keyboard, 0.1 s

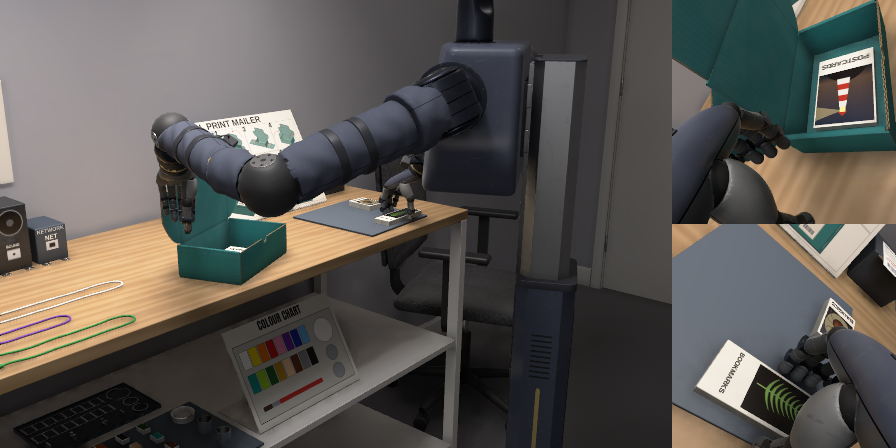R 164 538 1941, 0 100 0, -75 0 66, 63, tips 15 8 124, 21 86 126, 4 86 125, -13 86 122, -27 88 109. L -298 406 1419, 0 100 0, 18 0 -98, 62, tips 15 -9 124, 21 -85 125, 4 -85 125, -12 -86 122, -28 -88 109. Base. Camera 1418, 0 28 96, 100 1 0

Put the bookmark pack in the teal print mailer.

R> x3 thumb 0 5 0 index 0 -4 -1 middle 0 -4 0 ring 0 -4 0 little 0 -5 0
